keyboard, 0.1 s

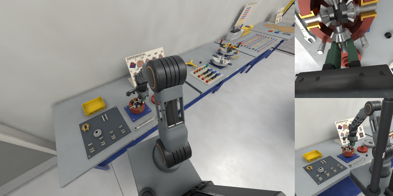R -39 592 484, 0 100 0, -57 0 82, 17. Base. Camera 1564, 0 77 63, 100 0 0

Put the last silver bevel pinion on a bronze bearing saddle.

> f3 x17
